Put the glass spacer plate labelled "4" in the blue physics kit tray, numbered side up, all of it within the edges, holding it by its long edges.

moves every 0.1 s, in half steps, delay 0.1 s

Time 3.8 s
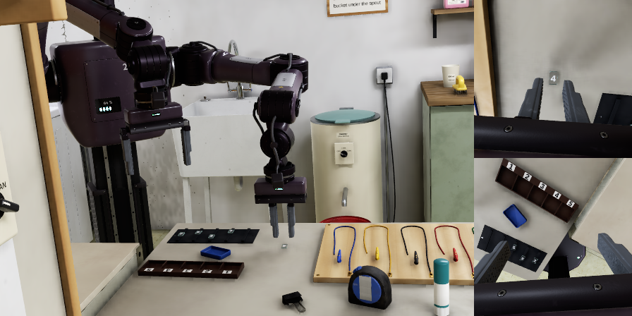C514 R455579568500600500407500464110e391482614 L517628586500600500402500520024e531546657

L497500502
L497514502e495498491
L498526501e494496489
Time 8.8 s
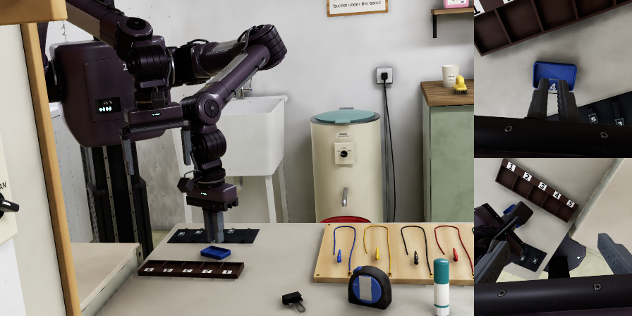C514 R455579568500600500407500464110e391482614 L479627581500600500421500562011e514525639

Le469458489
Le464456490
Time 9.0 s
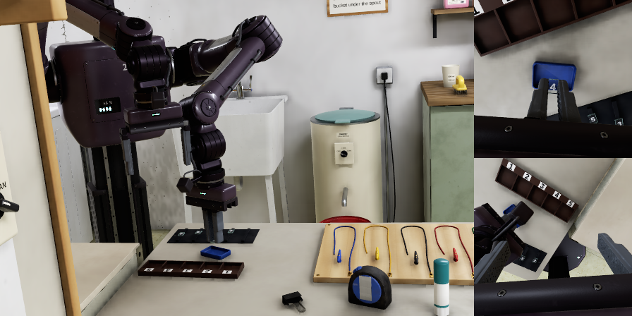C514 R455579568500600500407500464110e391482615 L479627581500600500421500562011e511520638

Le463460491
L498506501
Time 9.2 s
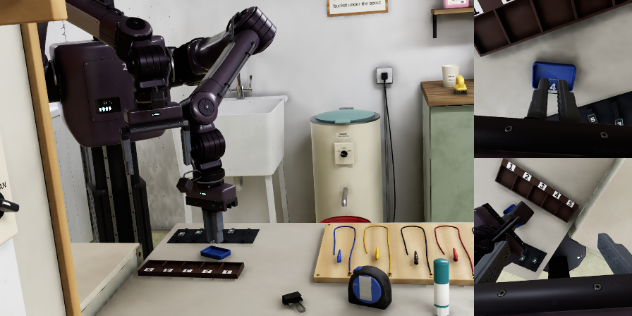C514 R455579568500600500407500464110e391482614 L479627581500600500421500562011e508514638

L497522502
L497530502e488518484
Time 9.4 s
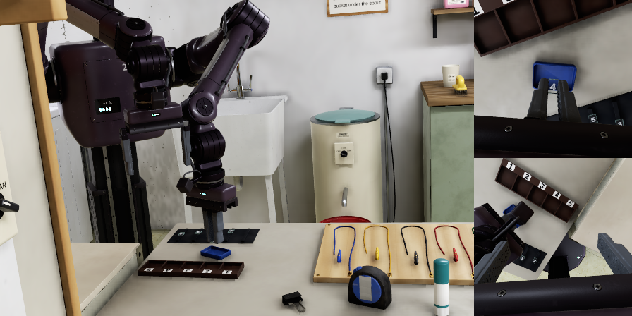C514 R455579568500600500407500464110e391482615 L479627581500600500422500562011e505512637

L498526501
L498518501
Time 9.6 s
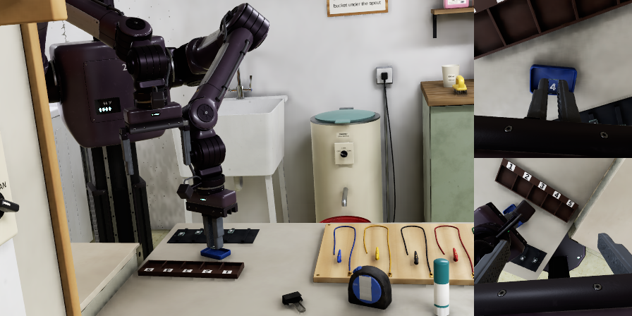C514 R455579568500600500407500464110e391482615 L479631581500600500421500562011e504514636

L498510504
L498502501
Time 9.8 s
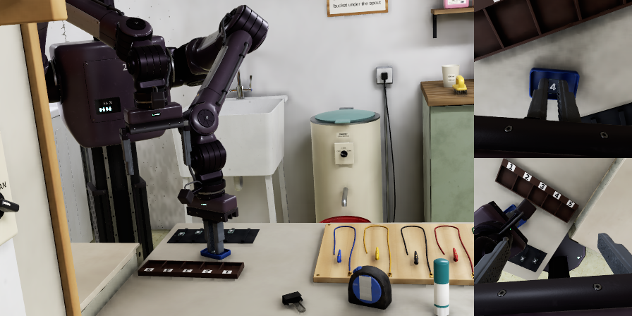C514 R455579568500600500407500464110e391482614 L479633581500600500421500562011e504515635

L498500501
hold
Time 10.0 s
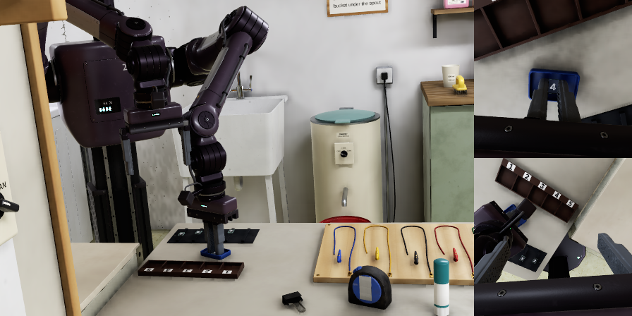C514 R455579568500600500407500464110e391482615 L479634581500600500421500562011e504515635

hold
L498498501500500500512
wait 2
